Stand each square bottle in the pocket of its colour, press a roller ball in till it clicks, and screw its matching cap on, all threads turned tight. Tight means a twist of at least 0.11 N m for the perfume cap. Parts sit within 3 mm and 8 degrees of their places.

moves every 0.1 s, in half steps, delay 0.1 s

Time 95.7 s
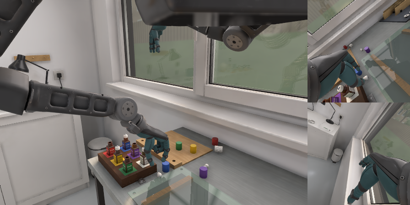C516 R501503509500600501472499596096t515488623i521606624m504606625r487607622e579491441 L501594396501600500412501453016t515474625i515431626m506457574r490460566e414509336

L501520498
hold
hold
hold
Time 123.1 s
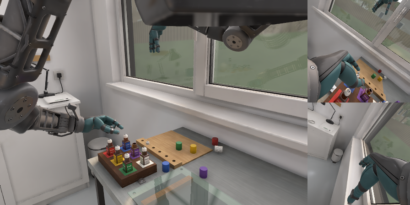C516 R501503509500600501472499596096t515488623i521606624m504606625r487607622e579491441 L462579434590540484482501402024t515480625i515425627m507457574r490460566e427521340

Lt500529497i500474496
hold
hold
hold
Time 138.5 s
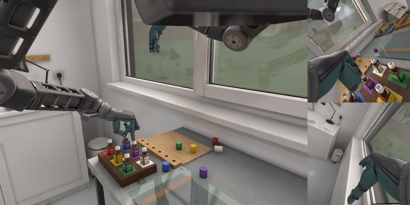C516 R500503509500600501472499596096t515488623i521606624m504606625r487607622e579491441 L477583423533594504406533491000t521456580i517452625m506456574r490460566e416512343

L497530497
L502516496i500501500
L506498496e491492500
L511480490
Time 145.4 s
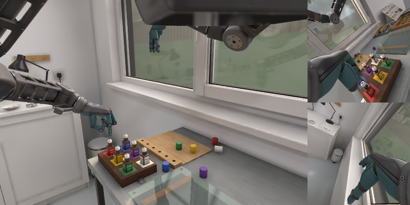C516 R501503509500600501472499596096t515488623i521606624m504606625r487607622e579491441 L455578425531595504406531490000t521456580i517452624m506456574r490460566e410505342

L494520508
L500520500i500501500
L500518500i500499500
L500520500
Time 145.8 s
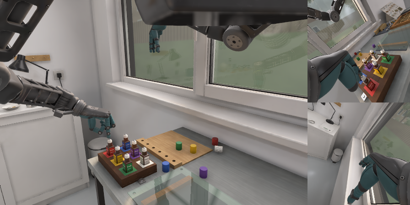C516 R501503509500600501472499596096t515488623i521606624m504606625r487607622e579491441 L454582427531595503405531490000t521456580i517453624m506456574r490460566e413507346

L497524501
L495526498
L495530496
L496530494i499498501
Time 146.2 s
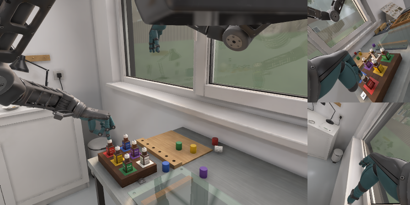C516 R500503509500600501472499596096t515488623i521606624m504606625r487607622e580491441 L453584427532595504406532491000t521456580i518453624m506456574r490460566e414508347

L498528495i499498501
L502512495i499498501
L510496498i500501500e489492495
L518478504
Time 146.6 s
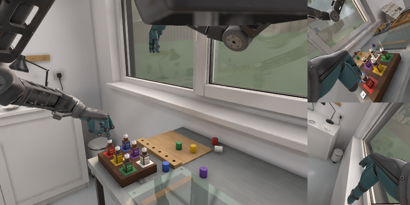C516 R500503509500600501472499596096t515488623i521606624m504606625r487607622e580491441 L453583427531595503406532491000t521456580i517450625m506456574r490460566e413508347

L524464515i500501500
L543468532
L561484544
L562500543
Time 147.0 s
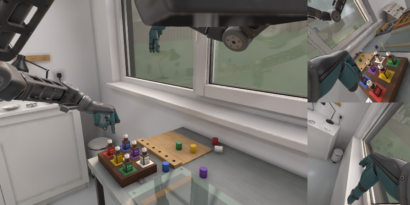C516 R500503509500600501472499596096t515488623i521606624m504606625r487607622e579491441 L460578431531595504405531490000t521456580i517453624m506456574r490460566e412507348

L545510533
L521518518
L508520508
L502520501
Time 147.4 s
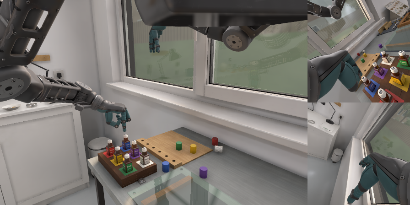C516 R501503509500600501472499596096t515488623i521606624m504606625r487607622e579491441 L468581437531595503405531491000t521456580i517453624m506456574r490460566e418511354

L499518497
L496520498
L496524498
L496526498
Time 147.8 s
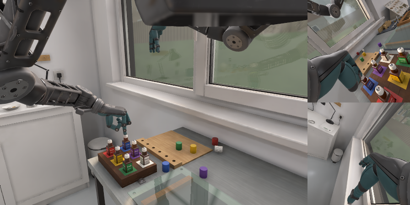C516 R500503509500600501472499596096t515488623i521606624m504606625r487607622e579491441 L468583437532595504406532491000t521456580i517453624m506456574r490460566e419512355

L495532496
L495532496
L495528496
L500512496
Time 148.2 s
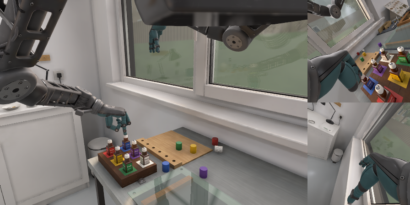C516 R500503509500600501472499596096t515488623i521606624m504606625r487607622e579491441 L468584437532595504406533491000t521456580i517451625m506456574r490460566e420512355

L503496497
L503478497
L503464499e481482494
L500464500
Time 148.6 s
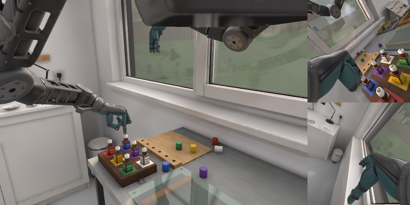C516 R501503509500600501472499596096t515488623i521606624m504606625r487607622e579491441 L468580437531595503405531490000t521456580i517453624m506456574r490460566e417511354

L497476501
L500488500
hold
hold
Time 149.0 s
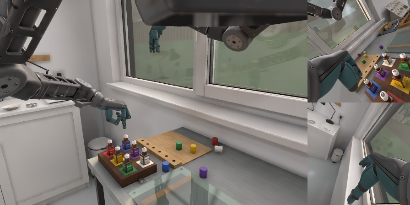C516 R501503509500600501472499596096t515488623i521606624m504606625r487607622e579491441 L468576437531595504405531490000t521456580i517453624m506456574r490460566e416509354

L500500500
hold
Lt500499508i499490503
Lt498508529i497472505
Lt495532542i497454502
Lt495551534i499452497
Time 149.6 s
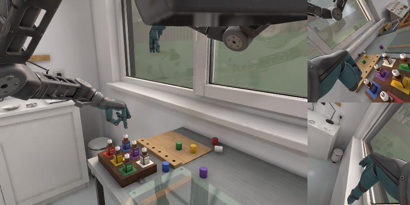C516 R501503509500600501472499596096t515488623i521606624m504606625r487607622e579491441 L468576437531595504405531490000t520458599i515436628m506456574r490460566e416509354

Lt496547516
Lt498529501
Lt499512498
Li500498499
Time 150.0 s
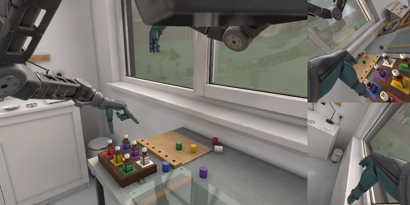C516 R501503509500600501472499596096t515488623i521606624m504606625r487607622e579491441 L468576437531595504405531490068t515510624i515396624m506456574r490460566e416509354

L500498500499498502500t500494501i500505501
L505492502496494505500t500484501i500512501
L512484503493488512500t500484501i500511500
L528482506485476524500t500488500i500507499
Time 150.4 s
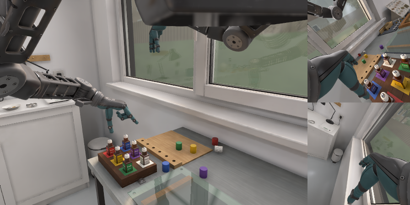C516 R501503509500600501472499596096t515488623i521606624m504606625r487607622e579491441 L469575437529596503405529487055t515501625i515406627m506456574r490460566e415508353

L542486510477466533500t500488500i500509499
L557494514467460540500t500487500i500512500
L566502518463456545500t500488500i500512500e535516555
L577508523457452544500t500491500i500512500e562532573
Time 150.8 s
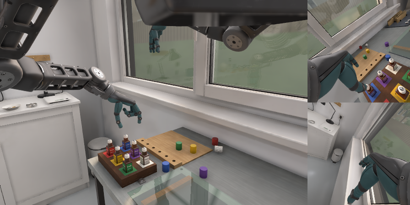C516 R500503509500600501472499596096t515488623i521606624m504606625r487607622e579491441 L477573438505599489407500462034t515486625i515418625m506456574r490460566e416507360

L589516526453446543500t501488498i501514498m500500499r500500499
L596524531452442536500t500499500i500505500m501500500r500499500
L602530532454440526500t500497499i500505499m501500500
L605536529460440511500t502480495i503521494m500500498r500500498
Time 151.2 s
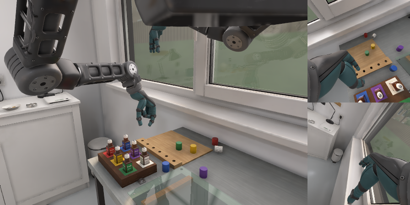C516 R501503509500600501472499596096t515488623i521606624m504606625r487607622e579491441 L495577442489589455432460438019t515477624i516430625m507457574r490460566e436513378

L607538525472438499500t500501500i500498500m499500500r500501500
L603540524488438488500e565520511
L601542518504438480500e543528482
L598542515520438474500i499495501m500500501e532540453
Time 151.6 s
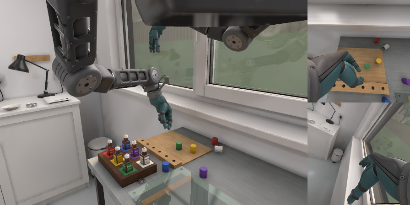C516 R501503509500600501472499596096t515488623i521606624m504606625r487607622e579491441 L517584447514579441461449423017t515476624i516430625m506457574r490460566e451518382

L598542510533438471500
L595540507541440472500
L592540505546442474500
L585534505546454479500
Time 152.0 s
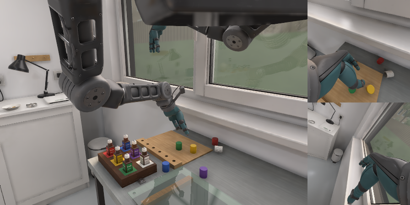C516 R500503509500600501472499596096t515488623i521606624m504606625r487607622e579491441 L539593450549583472491473404021t515479624i515428625m506457574r490460566e460528367

L576530501542468488500
L560522502531482494500
L541516501518492499500e554506478
L521510503511498500500e523500497
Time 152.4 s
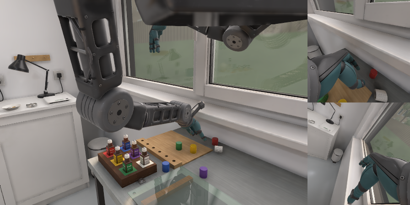C516 R501503508500600500472500596096t515488623i521606624m504606625r487607622e579491441 L554598452559581503510497401021t515479624i515428625m506457574r490460566e475532357

Le507500499
hold
hold
hold
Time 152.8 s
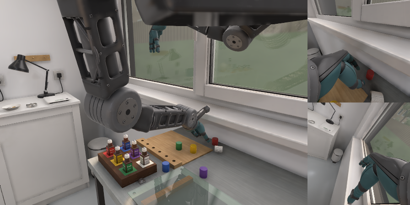C516 R501503509500600501472499596096t515488623i521606624m504606625r487607622e579491441 L556599452559581506510500401021t515479624i515428625m506457574r490460566e476532356

L500500500
L510504502
L523508503e516496514
L537512505e525492522
L543514506e534490528
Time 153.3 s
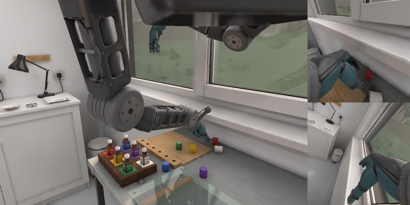C516 R501503509500600501472499596096t515488623i521606624m504606625r487607622e579491441 L558600452559580506510500401021t515479624i515428625m506457574r490460566e478532358

L540512504e531490524
L529508504e521492518
L513504501e511496509
Le503498503
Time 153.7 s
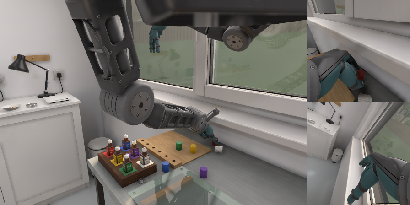C516 R501503509500600501472499596096t515488623i521606624m504606625r487607622e579491441 L565602453559581506510501400021t515479624i515428625m506457574r490460566e484530362

hold
L498502499
hold
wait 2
L489496500
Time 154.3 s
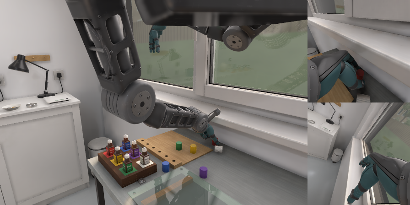C516 R501503509500600501472499596096t515488623i521606624m504606625r487607622e579491441 L566602453559581506510501400021t515479624i515428625m506457574r490460566e484529363

L477492498e468504499
L460488496e447506501
L454484495e440504498
L460486496e452504494
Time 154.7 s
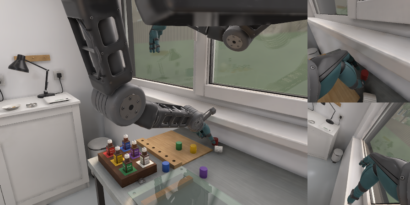C516 R501503509500600501472499596096t515488623i521606624m504606625r487607622e580491441 L559600453559581506510501401021t515479624i515428625m506457574r490460566e475530362

L475490498e469502495
L490494498e486502498
Le494500499
hold
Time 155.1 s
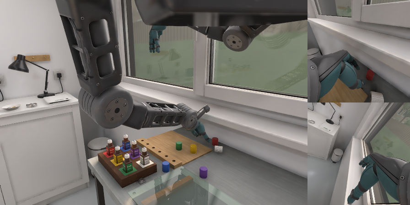C516 R501503509500600501472499596096t515488623i521606624m504606625r487607622e579491441 L556598452559581506510501400021t515479624i515428625m506457574r490460566e471531361

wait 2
L510504502
L523508503
L540514504e537494516
L547516503e540490524
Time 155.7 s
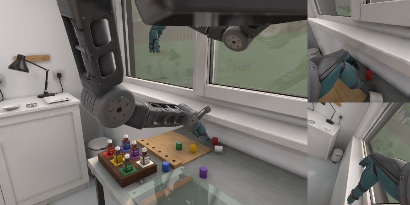C516 R500503509500600501472499596096t515488623i521606624m504606625r487607622e579491441 L557599453559581506510500400021t515479624i515428625m506457574r490460566e473531362

L540514504e534490522
L526508505e524492515
L513504501e511496509
hold
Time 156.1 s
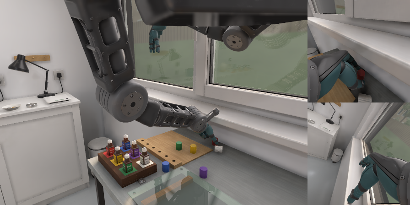C516 R501503509500600501472499596096t515488623i521606624m504606625r487607622e579491441 L565602453559581506510500400021t515479624i515428625m506457574r490460566e480529366

hold
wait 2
Lt500496500i500504500
L500500500500498500500e498498505
Lt500496500i500504500e494498508
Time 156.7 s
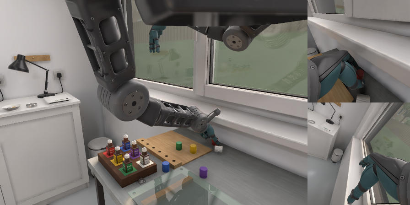C516 R501503509500600501472499596096t515488623i521606624m504606625r487607622e579491441 L566602453559581506510500400021t515478624i515428625m506457574r490460566e480529367

Lt500497500i500504500
L499500502t500497500i500504500
Li500504500e493496510
Lt500497500i500504500
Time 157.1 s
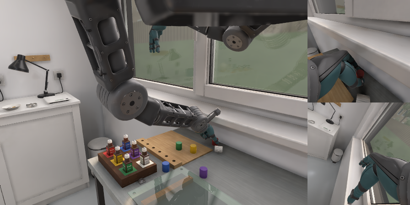C516 R501503509500600501472499596096t515488623i521606624m504606625r487607622e579491441 L566602453559581507511500401013t515473624i516434625m506457574r490460566e479528368

L497500501t500499500i500502500
L488494497t500494499i500506498m500500498r500499499
L476488496t501489497i501511496m500500497r500500497
L451482492500492500500t501486496i502513496m500500497
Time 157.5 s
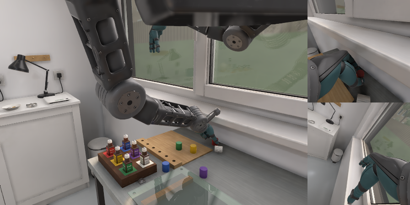C516 R501503509500600501472499596096t515488623i521606624m504606625r487607622e579491441 L565601453559581507511500401012t515473624i515436625m506457573r490460565e476528368

L432474485500484500500t501486496i502513496m500500497r500500497
L410470476500478500500m500500497r500500497e428516440
L395464471500476500500m500500497e421512432
L382462470500474500500m500500497r500500497e419506425
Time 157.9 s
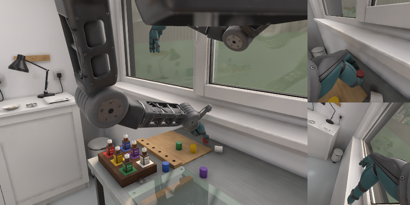C516 R501503509500600501472499596096t515488623i521606624m504606625r487607622e580491441 L549596450558581513522500403010t515471624i516436625m506456569r490460561e462531357

L381460467500474500500e422498424
L382460466500476500500m500500497r500499497e424490429
L381462467500478500500e425484432
L381464467500478500500m500500497r500499498e429478434
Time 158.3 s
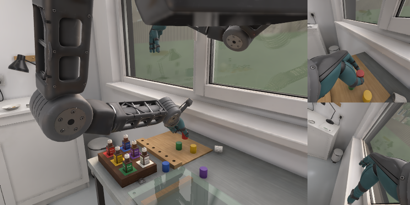C516 R501503509500600501472499596096t515488623i521606624m504606625r487607622e579491441 L524588444554581523539500408010t515471624i516436625m506456566r490459558e445530342

L379464467500478500500e430472434
L379464467500478500500e433466438
L379466467500478500500m500499499r500498499e434460441
L381468467500478500500e438454442
